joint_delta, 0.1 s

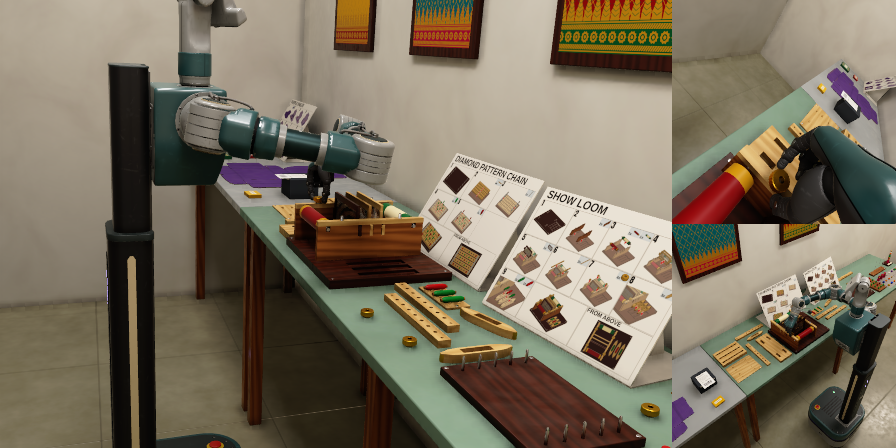R joints 80 18 -84 100 97 -61 -27, 415 160 942, -1 0 -100, -25 97 0, 17, tips 11 24 124, 20 69 126, 6 44 69, -10 42 62, -22 40 56. Torso joints 673. Base. Camera -181 -1612 1348, 33 91 -25, 94 -33 5

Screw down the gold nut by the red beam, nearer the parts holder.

R500500500500499500501490t487508500i512492500m500500500r500500500l500500500 B500500500
